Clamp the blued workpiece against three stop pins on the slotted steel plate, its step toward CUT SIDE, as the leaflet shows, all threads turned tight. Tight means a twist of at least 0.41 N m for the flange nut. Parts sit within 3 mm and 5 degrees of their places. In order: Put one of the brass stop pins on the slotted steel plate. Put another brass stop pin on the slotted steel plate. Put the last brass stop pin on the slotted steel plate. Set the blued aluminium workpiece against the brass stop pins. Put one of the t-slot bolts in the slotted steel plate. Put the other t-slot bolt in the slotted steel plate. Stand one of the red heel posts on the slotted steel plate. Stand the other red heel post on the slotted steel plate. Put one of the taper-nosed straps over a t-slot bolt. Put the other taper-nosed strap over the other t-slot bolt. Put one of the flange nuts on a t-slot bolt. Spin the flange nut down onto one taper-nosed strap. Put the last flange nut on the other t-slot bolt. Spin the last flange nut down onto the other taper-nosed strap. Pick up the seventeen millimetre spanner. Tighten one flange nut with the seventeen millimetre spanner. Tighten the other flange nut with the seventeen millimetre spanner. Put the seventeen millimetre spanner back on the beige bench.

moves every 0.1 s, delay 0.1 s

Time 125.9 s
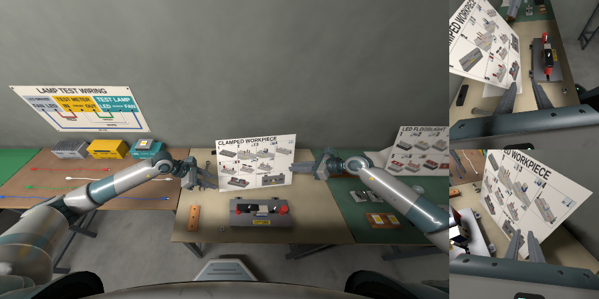C549 R584663360445570546564500577020e649610249 L486664340568573510515500401042e370620286 E500548

L444511546501495499500
L445513547501495499500
L446515548501496499500
L449517549501496499500
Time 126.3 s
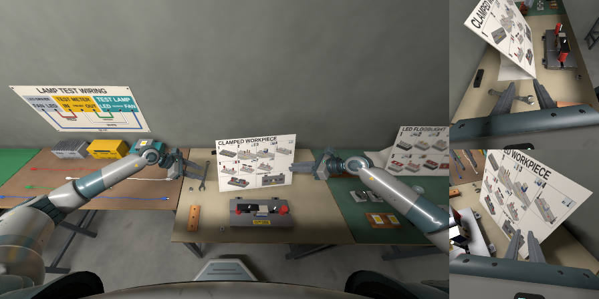C549 R584663360445570546564500577020e649610248 L467668356568572514520500402050e364615284 E500548

L453518547
L459518544501497500500
L466517539500497501500
L474515533
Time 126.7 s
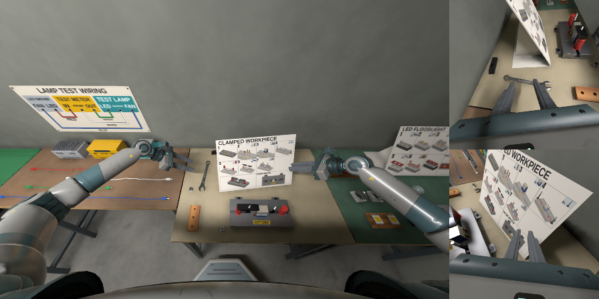C549 R584663360445570546564500577020e650610248 L453674371569571516523500403050e365615286 E500548

L481510524
L490506513501499500500
hold
hold
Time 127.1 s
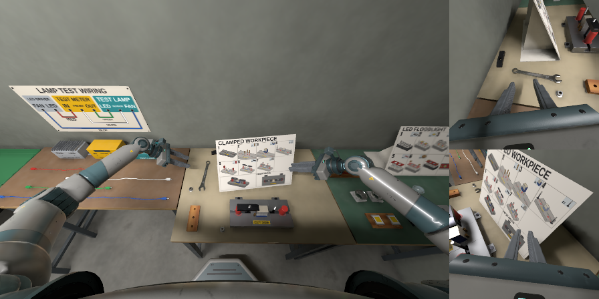C549 R584663359445570546564500577020e649610248 L447678379568571517525500403050e369615289 E500548

hold
hold
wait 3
L500499499
hold
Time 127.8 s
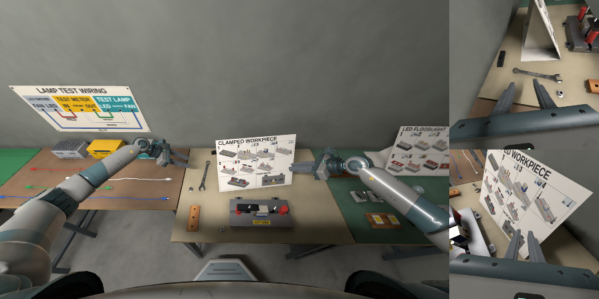C549 R584663359445570546564500577020e649610248 L447678379568571518525500403050e369615289 E500548

hold
B502497500
B507488500
B513476500
B520464500
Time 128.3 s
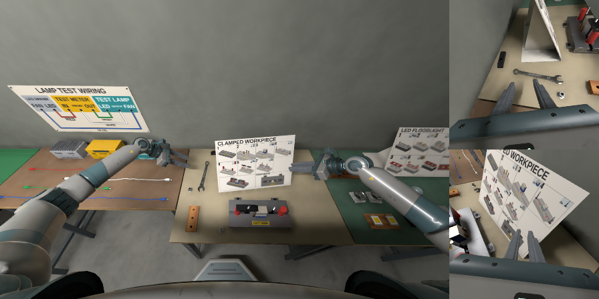C549 R585662360446570546564500577020e650610249 L448678380569570518525500403050e370616290 E500548

B525454499
B528448499
B529446499
R499498497500500500500 B528448499
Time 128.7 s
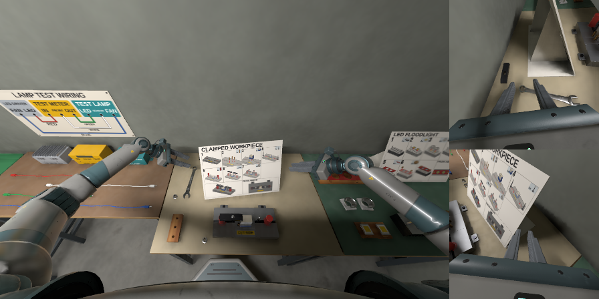C549 R584663360445570546564500576020e646610247 L447678380568571518525500403050e366616288 E500548

R497497497 B525454499
B521463499
B515474500
B508486500
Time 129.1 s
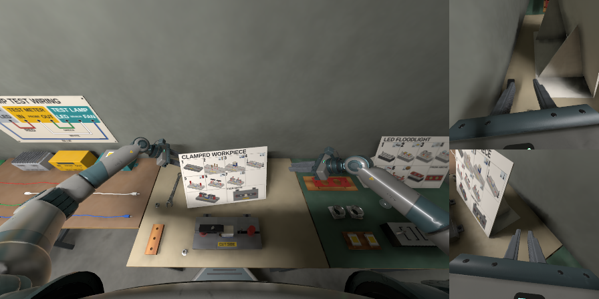C549 R583663359445570546564501577020e646609247 L446678379568571518525500403050e366615288 E500548

hold
hold
hold
hold
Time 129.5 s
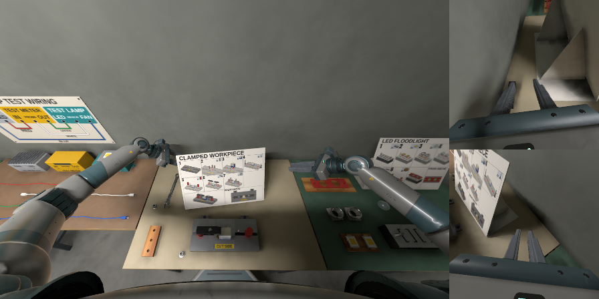C549 R583662359445570546564500577020e650609248 L446678379568571518525500403050e369615289 E500548

hold
hold
hold
hold
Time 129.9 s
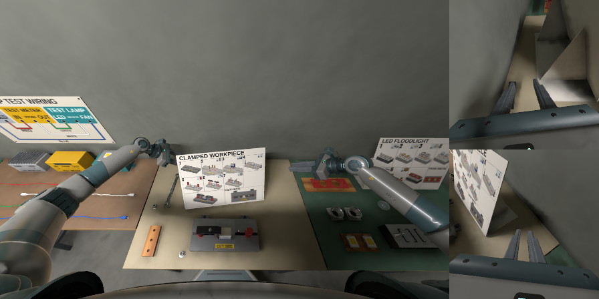C549 R584663359445570546564500576020e649610248 L447678379568571518525500403050e369616289 E500548

hold
hold
hold
hold
L494504508
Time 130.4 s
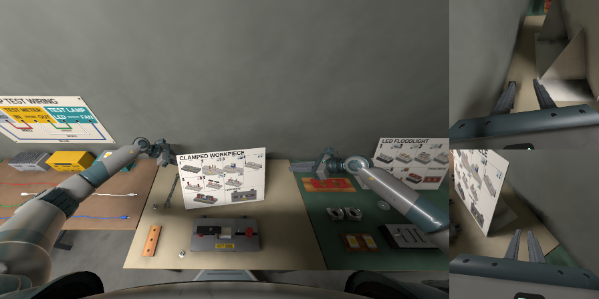C549 R584663360445570546564500576020e650610249 L447678380568571518525500403050e369616290 E500548

L487509518500499500500
L482516528500498500500
L481521532500497500500
L484524529500497500500
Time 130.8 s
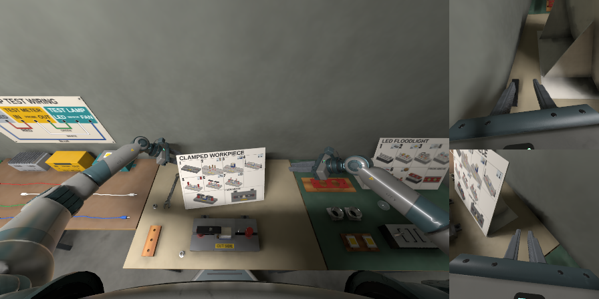C549 R584663360445570546564500576020e649610249 L444681384568571518526500403050e372616292 E500548

L489524522500497500500
L494517512
L497509505
L498503501501499501500
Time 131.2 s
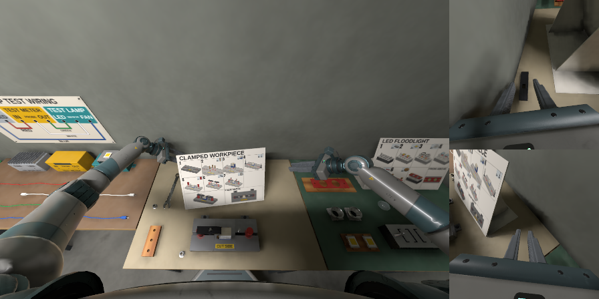C549 R584663359445570546564500576020e649610248 L440689392568570520528499404050e380618298 E500548

hold
hold
hold
L505506500
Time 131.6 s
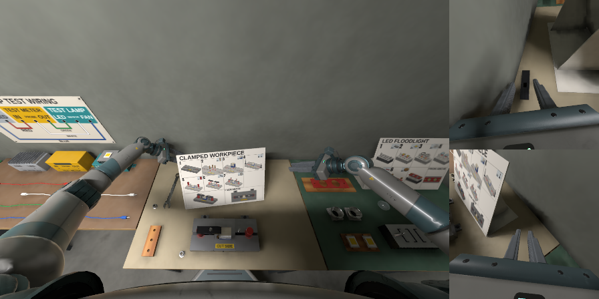C549 R584663359445570546564500576020e649610248 L439690393568571521529500404050e380618298 E500548

L511513501500499500500
L514518502
L514517503
L512515503
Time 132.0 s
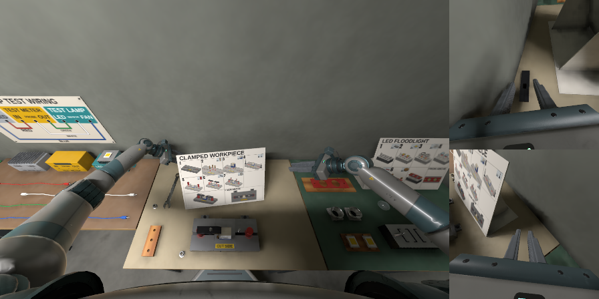C549 R584663359445570546564500576020e649610248 L442693394567571521530500405050e383620299 E500548

L510512502
L507510501
L506507501
L503505500
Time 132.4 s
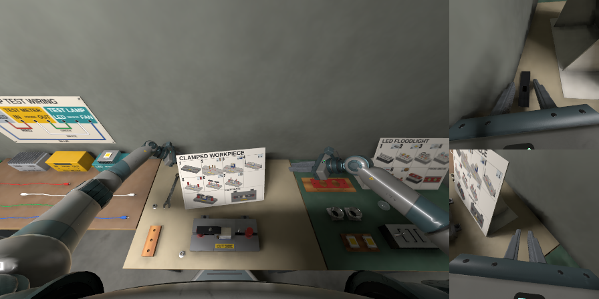C549 R584663359445570546564500576020e649610248 L446698395568571521530500405050e387622301 E500548

hold
hold
L500499499500500500460
L500499499500500500460
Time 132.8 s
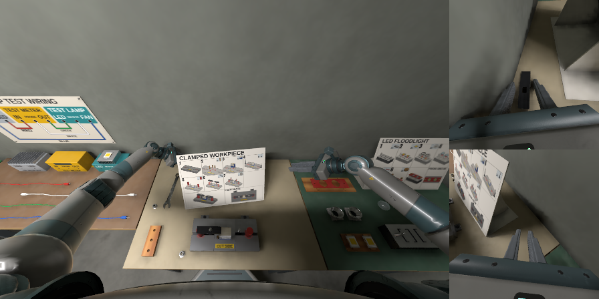C549 R584663359445570546564500576020e649610248 L446699395567571521530500405050e389623301 E500548

L499499499500500500468
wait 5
L499498499
hold
hold
L497491497
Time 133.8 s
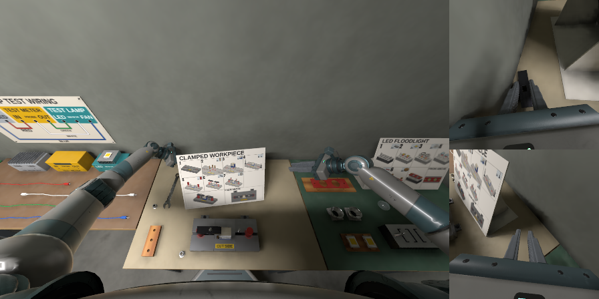C549 R584663359445570546564500576020e649610248 L446699395567571521530500405028e389623301 E500548

L495484495
L491479493
L487478491
L482475490500501499500
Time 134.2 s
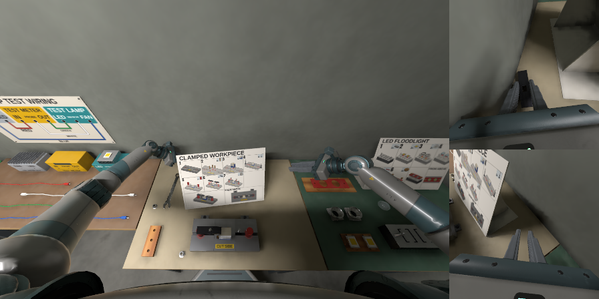C549 R584663359445570546564500576020e649609248 L445696394567571521530500405028e385621299 E500548

L476473489
L469469487500502499500
L462466485
L456463482501502500500
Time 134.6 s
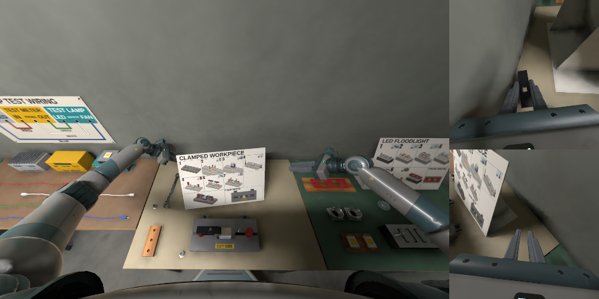C549 R584663359445570546564500576020e649610248 L438688391567571521529500404028e377618296 E500548

L454462479500503500500
L459464476500504500500
L467467474500505499500
L480473473500506499500
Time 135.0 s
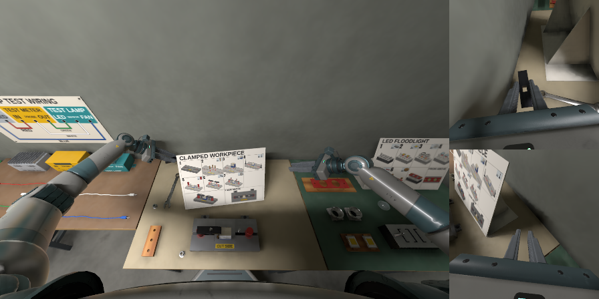C549 R584663359445570546564500576020e650610248 L424676385568571519527500404028e366611289 E500548

L491479475500506499500
L498486482
L500492490
hold
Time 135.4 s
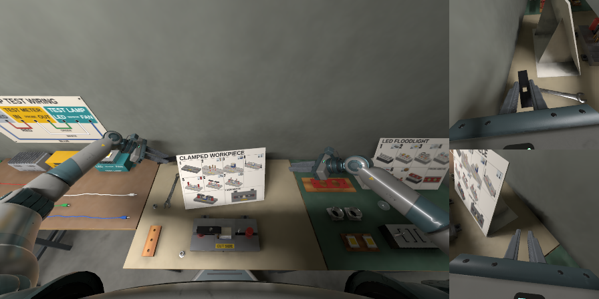C549 R584663359445570546564500576020e650610248 L419669378569571515521500402028e359607284 E500548

hold
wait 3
L501498498
hold
hold
